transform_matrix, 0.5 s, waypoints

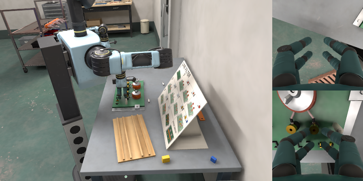R 226 -24 48, 1 0 -100, -48 -88 0, 20, tips 18 -21 132, 19 15 131, -19 15 131, -19 -16 131. L 298 404 149, 0 0 -100, -16 -99 0, 25, tips 19 20 131, 19 -20 131, -19 -20 131, -19 20 131. Base. Camera -152 -980 713, 38 76 -53, 88 -47 -6
right matrix: 0.879 -0.477 0.005 0.226 -0.478 -0.879 0.002 -0.024 0.004 -0.004 -1.000 0.048; gripper: 0.020; thumb: 0.018 -0.021 0.132; index: 0.019 0.015 0.131; middle: -0.019 0.015 0.131; ring: -0.019 -0.016 0.131
left matrix: 0.987 -0.159 -0.003 0.298 -0.159 -0.987 -0.001 0.404 -0.003 0.001 -1.000 0.149; gripper: 0.025; thumb: 0.019 0.020 0.131; index: 0.019 -0.020 0.131; middle: -0.019 -0.020 0.131; ring: -0.019 0.020 0.131
base: 0.000 0.000 0.000

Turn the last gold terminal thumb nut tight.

right matrix: 0.876 -0.482 0.003 0.215 -0.482 -0.876 -0.005 -0.009 0.006 0.003 -1.000 0.047; gripper: 0.014; thumb: 0.019 -0.015 0.131; index: 0.019 0.016 0.131; middle: -0.019 0.016 0.131
left matrix: 0.987 -0.159 -0.004 0.299 -0.159 -0.987 0.002 0.402 -0.005 -0.001 -1.000 0.149; middle: -0.019 -0.020 0.130
base: 0.000 0.000 -0.001
